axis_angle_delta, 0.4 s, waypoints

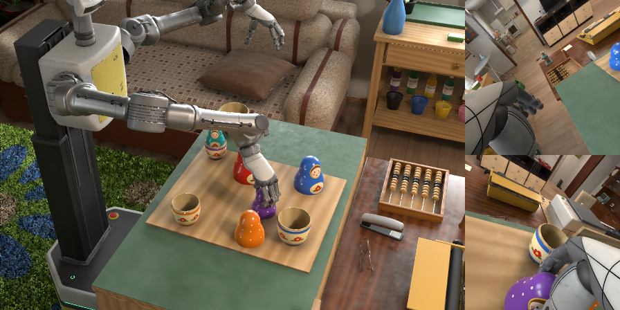R 740 -214 82, 0 0 -100, 77 -64 0, 48, tips 13 18 134, 25 81 135, 6 84 136, -11 77 131. L 582 342 315, 0 0 -100, -100 0 0, 104, tips 9 10 133, 25 -112 135, 6 -113 135, -11 -113 131. Base. Camera 1040 -1551 1297, -23 76 -61, 96 29 -1

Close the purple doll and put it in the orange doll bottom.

right position: -2.8 2.3 8.0; rotation: -0.71 0.19 -0.68 0.3; gripper: 3.3; thumb: 0.3 3.6 -1.0; index: -0.2 -2.3 -0.5; middle: 0.0 -1.5 -0.4; ring: 0.0 -0.2 0.0
left position: 0.0 0.0 0.0; rotation: 0.41 -0.91 0.07 0.1
base: 0.0 0.0 0.0
